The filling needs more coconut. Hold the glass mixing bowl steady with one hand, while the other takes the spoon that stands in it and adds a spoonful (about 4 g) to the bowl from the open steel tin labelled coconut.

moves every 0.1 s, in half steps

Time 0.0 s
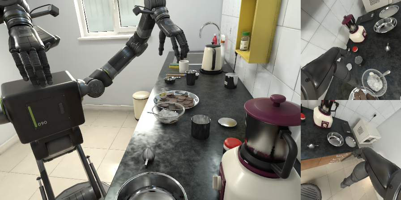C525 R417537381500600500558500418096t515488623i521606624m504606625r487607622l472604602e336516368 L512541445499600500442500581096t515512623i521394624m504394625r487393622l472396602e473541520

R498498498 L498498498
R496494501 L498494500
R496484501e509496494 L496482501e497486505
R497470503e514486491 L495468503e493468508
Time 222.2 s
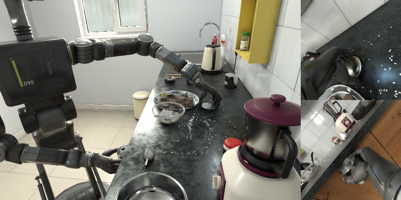C525 R461639414583509555555500416068t515506625i521588626m504589625r488589621l472589609e332620409 L565620478500600497400500495072t514498624i522411625m504411625r487418621l472416609e482542525

L453498424
L451498427
L447498428
L448498432500500502500e512498479
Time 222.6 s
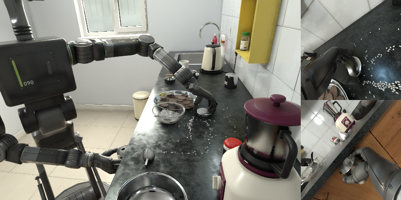C525 R461639414583509555555500416068t515506625i521588626m504589625r488589621l472589609e332620409 L554620463500600497400500495072t514498624i522411625m504411625r487418621l472416609e484543522

L454498440e511496477
L465496454
L483492477
L502488500
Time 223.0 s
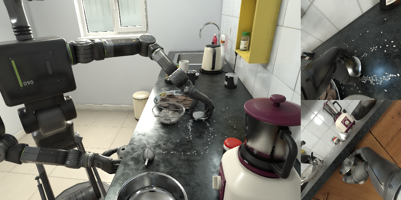C525 R461639414583509555555500416068t515506625i521588626m504589625r488589621l472589609e332620408 L549619455500600498400500495072t514498624i522411625m504411625r487418621l472416609e486542519

L527490521
L547494537
L566498549
L578498557
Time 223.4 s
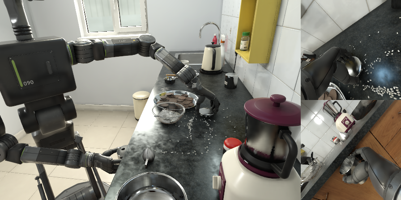C525 R461639414583509555555500416068t515506625i521588626m504589625r488589621l472589609e332620409 L560619464499600498400499495072t514498624i522411625m504411625r487418621l472416609e485543519

L580496558
L582496558
L580496558
L580496558
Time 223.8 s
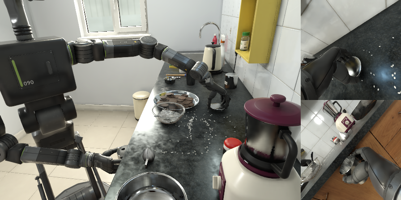C525 R461639414583509555555500416068t515506625i521588626m504589625r488589621l472589609e332620409 L578619476499600497400499495072t514498624i522411625m504411625r487418621l472416609e487544514

L573496554
L558496542
L531502520
L506508501
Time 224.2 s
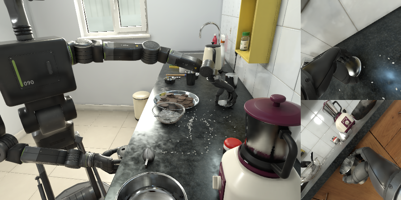C525 R461639414583509555555500416068t515506625i521588626m504589625r488589621l472589609e332620409 L588620483499600497400499495072t514498624i522411625m504411625r487418621l472416609e490549503

L488504484500500498500
L479498472
L471496453
L464498438e501480504
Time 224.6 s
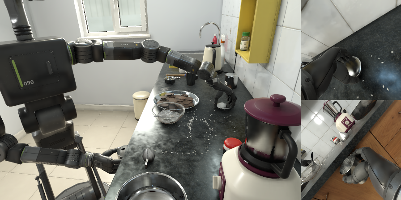C525 R461639414583509555555500416068t515506625i521588626m504589625r488589621l472589609e332620408 L584620476500600497400500495072t514498624i522411625m504411625r487418621l472416609e490548505

L460498431
L461496433
L465496442
L474496457
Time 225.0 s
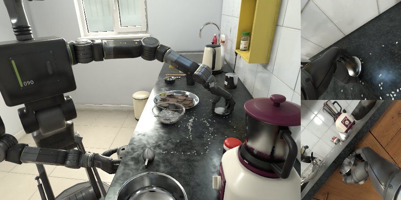C525 R461639414583509555555500416068t515506625i521588626m504589625r488589621l472589609e332620408 L577620463500600497400500495072t514498624i522411625m504411625r487418621l472416609e490544505

L489492476
L503488493
L522488505
L537494508502500502500
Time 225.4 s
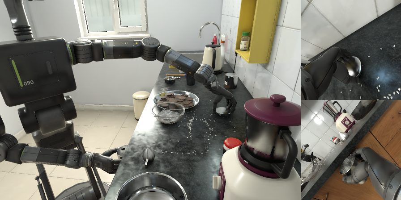C525 R461639414583509555555500416068t515506625i521588626m504589625r488589621l472589609e332620408 L580619462500600497400499495072t514498624i522411625m504411625r487418621l472416609e491545502

L547496510504500501500
L545496509504500501500
L526496505
L505498503500500500500
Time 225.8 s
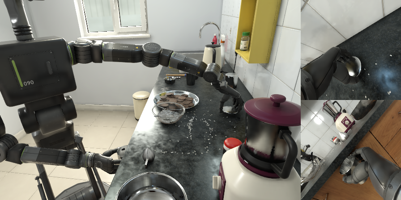C525 R461639413583509555555500416068t515506625i521588626m504589625r488589621l472589609e332620409 L588619464498600499400498495072t514498624i522411625m504411625r487418621l472416609e492549490

L497496503
hold
hold
hold
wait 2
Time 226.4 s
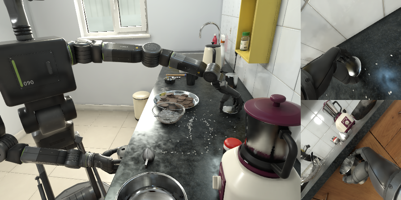C525 R461639414583509555555500416068t515506625i521588626m504589625r488589621l472589609e332620408 L588619464498600499400498495072t514498624i522411625m504411625r487418621l472416609e492550489

L494494501
hold
hold
hold
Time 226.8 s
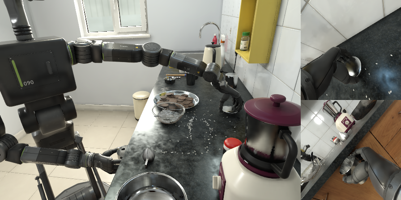C525 R461639414583509555555500416068t515506625i521588626m504589625r488589621l472589609e332620408 L587619464498600499400498495072t514498624i522411625m504411625r487418621l472416609e492549490

L494502499
L489508498
L478506495
L467500491
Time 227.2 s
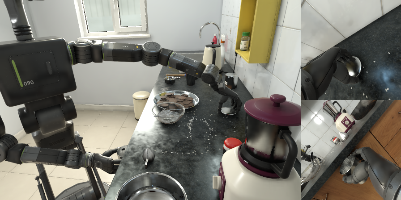C525 R461639413583509555555500416068t515506625i521588626m504589625r488589621l472589609e332620408 L586620463498600499400498495072t514498624i522411625m504411625r487418621l472416609e492549492

L452496486
L437496483
L430496479
L432496478
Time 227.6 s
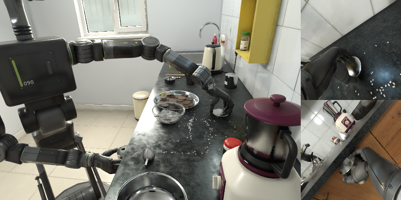C525 R461639414583509555555500416068t515506625i521588626m504589625r488589621l472589609e332620408 L573620459499600499400499495072t514498624i522411625m504411625r487418621l472416609e490544504

L441496482
L454496488
L471492496
L483488508
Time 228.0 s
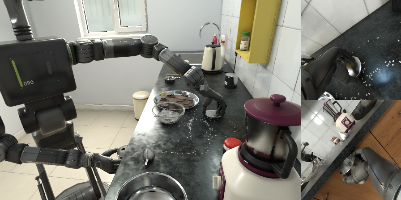C525 R461639414583509555555500416068t515506625i521588626m504589625r488589621l472589609e332620408 L565619458499600499400499495072t514498624i522411625m504411625r487418621l472416609e489543510

L480490531498500498500
L468494552497500495500
L461496566497500495500
L462498562497502495500
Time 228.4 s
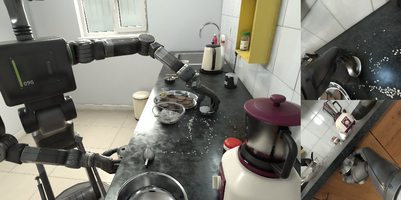C525 R461639414583509555555500416068t515506625i521588626m504589625r488589621l472589609e332620408 L559619469502600497400502495072t514498624i522411625m504411625r487418621l472416609e484542522

L477504536
L495508503
L507506478
L516502462
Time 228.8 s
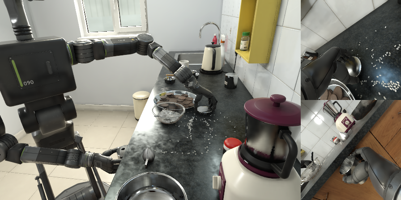C525 R461639414583509555555500416068t515506625i521588626m504589625r488589621l472589609e332620408 L558620469503600496400503496072t514498624i522411625m504411625r487418621l472416609e482542525

L528498441
L535496425e536502420
L533496427
L526494441
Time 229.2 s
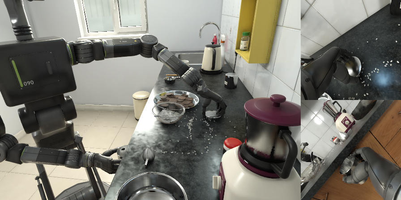C525 R461639414583509555555500416068t515506625i521588626m504589625r488589621l472589609e332620409 L565620456503600496400503496072t514498624i522411625m504411625r487418621l472416609e488542511

L516492472
L514486497
L520488518500498500500
L533494530500500502500
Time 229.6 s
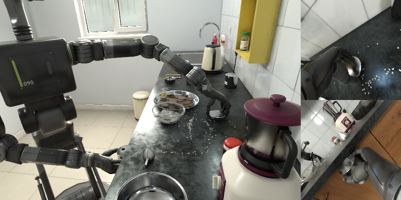C525 R461639414583509555555500416068t515506625i521588626m504589625r488589621l472589609e332620409 L570619455502600497400502495072t514498624i522411625m504411625r487418621l472416609e490542507

L547498537503500503500
L554498541503500503500
L551496538
L542496532500500502500
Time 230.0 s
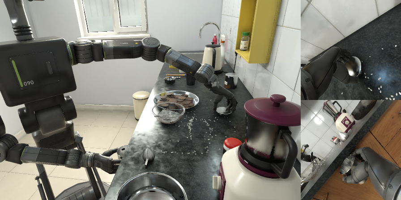C525 R461639414583509555555500416068t515506625i521588626m504589625r488589621l472589609e332620409 L581619463500600498400499495072t514498624i522411625m504411625r487418621l472416609e491544502

L521496520
hold
hold
hold
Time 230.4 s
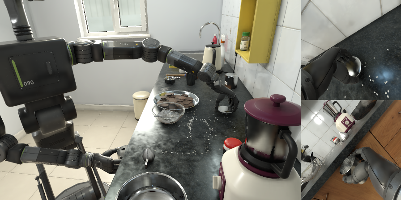C525 R461639414583509555555500416068t515506625i521588626m504589625r488589621l472589609e332620409 L582619465499600498400499496072t514498624i522411625m504411625r487418621l472416609e491546500

L498496500
hold
L498500498
L495506497
L488508490
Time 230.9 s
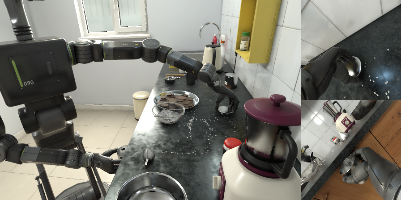C525 R461639414583509555555500416068t515506625i521588626m504589625r488589621l472589609e332620409 L583620465499600498400499495072t514498624i522411625m504411625r487418621l472416609e491546499

L478502484
L464496475
L447496465
L435496457
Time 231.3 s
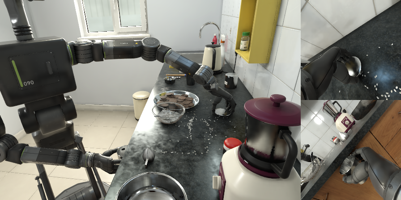C525 R461639414583509555555500416068t515506625i521588626m504589625r488589621l472589609e332620409 L578620461499600498400499495072t514498624i522411625m504411625r487418621l472416609e491544503

L433496455500500502500
L435496455
L432498453e499490506
L440498458e500492502
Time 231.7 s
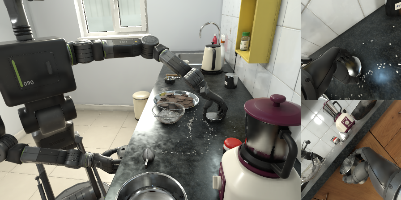C525 R461639414583509555555500416068t515506625i521588626m504589625r488589621l472589609e332620409 L564620452499600498400499495072t514498624i522411625m504411625r487418621l472416609e490542507

L449498464e500496500
L465496479e500498500
L481488496
L491488516500500500500
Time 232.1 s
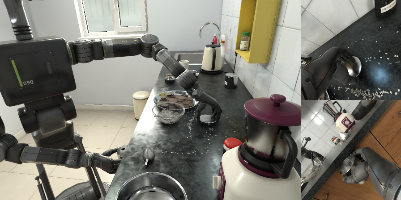C525 R461638414583509555555500416068t515506625i521588626m504589625r488589621l472589609e332619408 L555619446499600498400499495072t514498624i522411625m504411625r487418621l472416609e490541507

L491492535
L487496552502500498500
L484498565
L484498565502500498500
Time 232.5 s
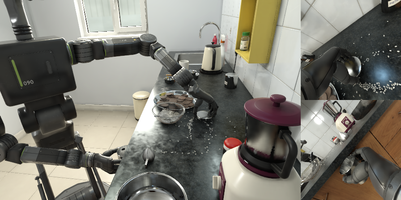C525 R461639414583509555555500416068t515506625i521588626m504589625r488589621l472589609e332619408 L553619456500600499400500495072t514498624i522411625m504411625r487418621l472416609e486541517

L486496556502500498500
L490496539502500498500
L496498517
hold
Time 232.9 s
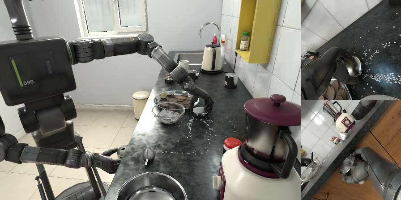C525 R461638414583509555555500416068t515506625i521588626m504589625r488589621l472589609e332619408 L551619465502600500400502495072t514498624i522411625m504411625r487418621l472416609e483541524

hold
hold
hold
hold
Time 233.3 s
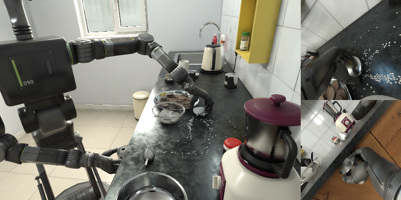C525 R461639414583509555555500416068t515506625i521588626m504589625r488589621l472589609e332619408 L551619465501600500400501495072t514498624i522411625m504411625r487418621l472416609e483541524

L500498500
hold
hold
hold
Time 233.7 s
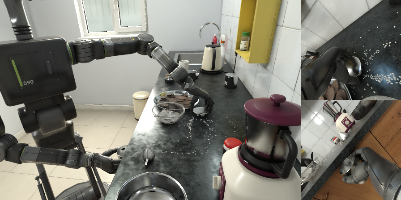C525 R461639414583509555555500416068t515506625i521588626m504589625r488589621l472589609e332619408 L552619465501600500400501495072t514498624i522411625m504411625r487418621l472416609e483541524

hold
hold
hold
hold
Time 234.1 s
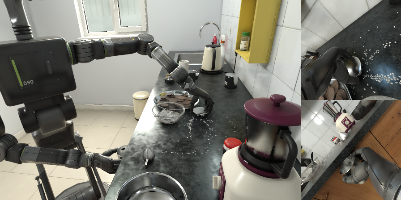C525 R461639414583509555555500416068t515506625i521588626m504589625r488589621l472589609e332619408 L552619465501600500400501495072t514498624i522411625m504411625r487418621l472416609e483541524

hold
hold
hold
hold
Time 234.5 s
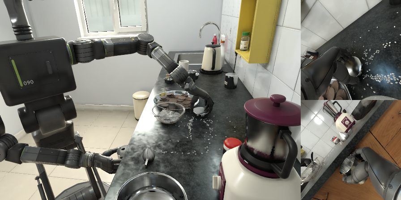C525 R461639414583509555555500416068t515506625i521588626m504589625r488589621l472589609e332619408 L552619465501600500400501495072t514498624i522411625m504411625r487418621l472416609e483541524

L497496525498496500500
L498498546496494501500
L498504535496494501500
L495510507498496500500
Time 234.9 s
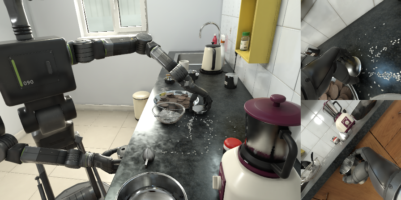C525 R461639414583509555555500416068t515506625i521588626m504589625r488589621l472589609e332619408 L551619471501600498400501492072t514498624i522411625m504411625r487418621l472416609e481541528

L495508485
L492502471
L488498454
L485498442
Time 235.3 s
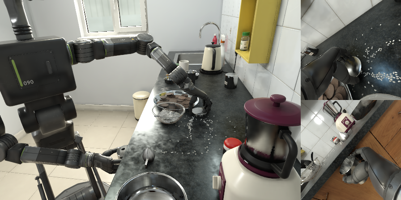C525 R461639414583509555555500416068t515506625i521588626m504589625r488589621l472589609e332619408 L550620467501600497400501491072t514498624i522411625m504411625r487418621l472416609e483541525

L483498434
L484496436
L486496448
L490496463
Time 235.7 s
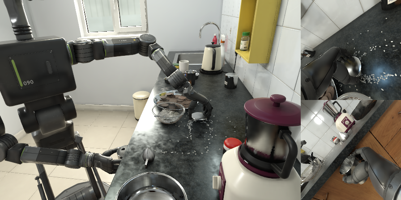C525 R461639414583509555555500416068t515506625i521588626m504589625r488589621l472589609e332619408 L547620453501600498400501491072t514498624i522411625m504411625r487418621l472416609e486542517

L497492484
L506486501
Rt501523498i499489499r501496500 L526486523
L541492538
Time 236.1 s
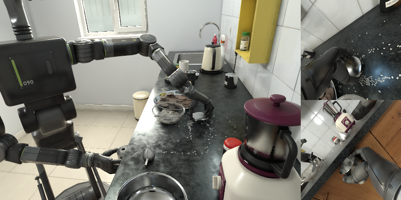C525 R461639414583509555555500416068t515506625i521588626m504589625r488589621l472589609e332619408 L549619453501600498400501491072t514498624i522411625m504411625r487418621l472416609e487542516

L557498553
L567498561500500498500
L572496566
L569496565
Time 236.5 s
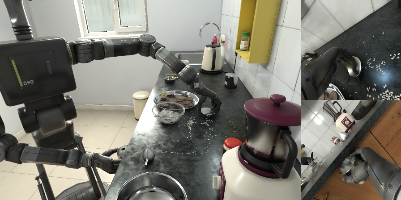C525 R461639414583509555555500416068t515506624i520588625m504589625r488589621l472589609e332619408 L561619464501600497400501491072t514498624i522411625m504411625r487418621l472416609e486542518

L563496556e506498489
L551498544e508498482
L529502522
L508508500
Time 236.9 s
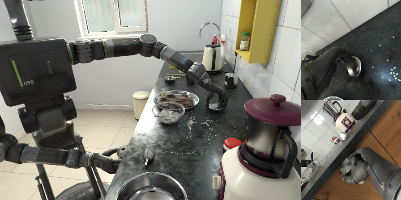C525 R461639414583509555555500416068t515506624i520588625m504589625r488589621l472589609e332620408 L573619475501600497400501491072t514498624i522411625m504411625r487418621l472416609e487542515

L499506476
L499502459
L500498436
L500496416
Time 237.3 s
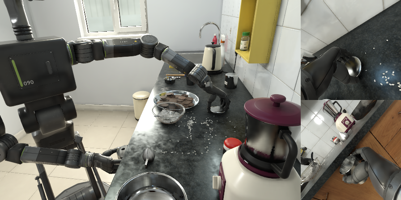C525 R461639414583509555555500416068t515506624i520588625m504589625r488589621l472589609e332620408 L574621467501600497400501491072t514498624i522411625m504411625r487418621l472416609e489543509

L500496406
L500498408
L498498427
L499496449
